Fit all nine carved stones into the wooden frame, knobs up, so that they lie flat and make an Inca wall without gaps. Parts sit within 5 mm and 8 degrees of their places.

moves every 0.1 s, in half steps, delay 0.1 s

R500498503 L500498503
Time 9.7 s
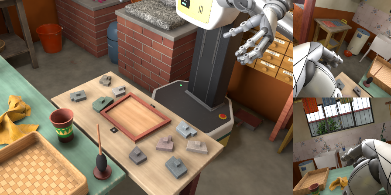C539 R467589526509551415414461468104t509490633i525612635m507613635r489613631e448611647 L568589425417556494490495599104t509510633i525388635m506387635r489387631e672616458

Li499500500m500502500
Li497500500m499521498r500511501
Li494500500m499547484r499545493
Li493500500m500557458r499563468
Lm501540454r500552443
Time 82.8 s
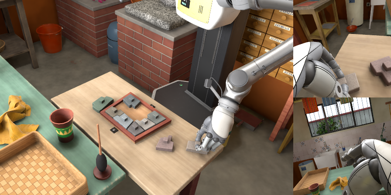C539 R467589526509552415414461468104t509490633i525612635m507613635r489613631e448611647 L549666396458590507515499599004t517465622i518435624m507453580r489456571e637562431

Lt501489497i501507496m500499498r500500497
Lt502483495i502511494m500500496
Lt501485494i502513493r500500497
Lt502485495i503514493m500500497r500500497
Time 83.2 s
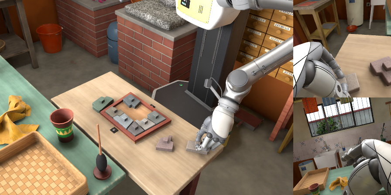C539 R467589526509552415414461468104t509490633i525612635m507613635r489613631e448611647 L549666396458590507515499599001t518462622i519436624m507453576r489456568e637562431

L501494501t502485495m500500497r500500497
L500472503t501485495m500500497r500500497
L499448504500498500500t501485494m500500497r500499497
L492440512500488500500t501486494m500500497r500499497
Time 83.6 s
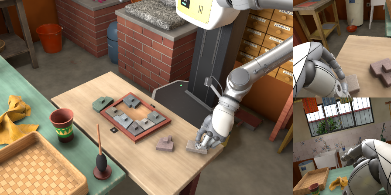C539 R467589526509552415414461467104t509490633i525612635m507613635r489613631e448611647 L549661396458591507515499599000t518461623i520436624m507453572r489456564e639560432

L485446519500476500500t501486494m500500497r500499497
L479466525499466499500t501486494m500500497
L477482527500462500500t501486494m500499498r500499498
L475494529499460501500t501486494e443510476
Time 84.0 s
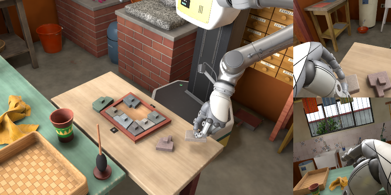C539 R467589526509552415414461468104t509490633i525612635m507613635r489613631e448611647 L545654400458591498493499600000t518461623i520436624m507453569r489455561e636559431

L474498528499460501500t502486494m500499499r500499499
L474498528499460499500
L474498528501460499500
L474498528500460500500
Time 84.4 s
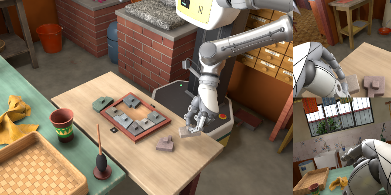C539 R467589526509552415414461468104t509490633i525612635m507613635r489613631e448611647 L540653404460590486466500594001t518461623i520436624m507452568r489454560e624562427

L474498528500460500500
L475498526499460499500
L474500528500460500500
L474500528500460500500
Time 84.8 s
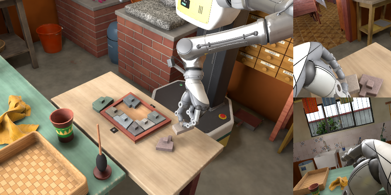C539 R467589526509552415414461468104t509490633i525612635m507613635r489613631e448611647 L536653408464590476444500583001t518461623i520436624m507452568r489454560e613565424

L474498528500460500500
L472498526500460500500
L472498526500460500500
L475498526500460500500e424518505
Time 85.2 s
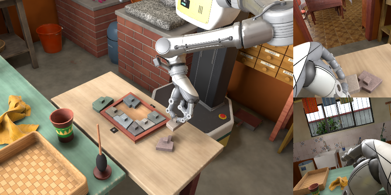C539 R467589526509552415414461468104t509490633i525612635m507613635r489613631e448611647 L530654414473590466420499561001t518461623i520436624m507452568r489454560e594571423

L475498526500460500500
L475498526500460500500e427510510
L475498526500460500500e425498515
L474496525500460500500e424484519
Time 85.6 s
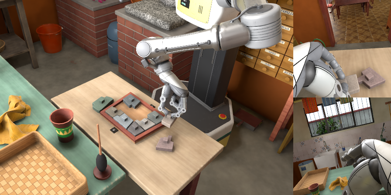C539 R466589526509552415414461468104t509490633i525612635m507613635r489613631e448610647 L526654418483590461408499539001t518461623i520436624m507452568r489454560e583573424

L474498525500462500500e427484522
L475496523500462500500e431484523
L477498525500460500500e434482526
L477496525500460500500e434480529
